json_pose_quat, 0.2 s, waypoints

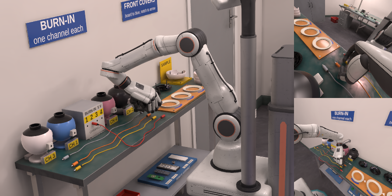R 517 -120 827, 11 -29 -95, -93 -37 0, 8, tips 25 45 154, 25 89 156, 9 61 105, -14 57 94, -30 56 84. Base. Camera -493 1557 1537, 49 -82 -31, -87 -49 -7
{"arm": {"position": [0.517, -0.120, 0.827], "rotation": [0.087, 0.818, -0.554, 0.129], "gripper": 0.008, "thumb": [0.025, 0.045, 0.154], "index": [0.025, 0.089, 0.156], "middle": [0.009, 0.061, 0.105], "ring": [-0.014, 0.057, 0.094], "little": [-0.030, 0.056, 0.084]}, "base": [0.000, 0.000, 0.000]}

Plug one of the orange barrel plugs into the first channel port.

{"arm": {"position": [0.519, -0.133, 0.808], "rotation": [0.066, 0.829, -0.545, 0.101], "index": [0.024, 0.089, 0.156], "middle": [0.009, 0.062, 0.105], "ring": [-0.014, 0.056, 0.093], "little": [-0.030, 0.057, 0.083]}}
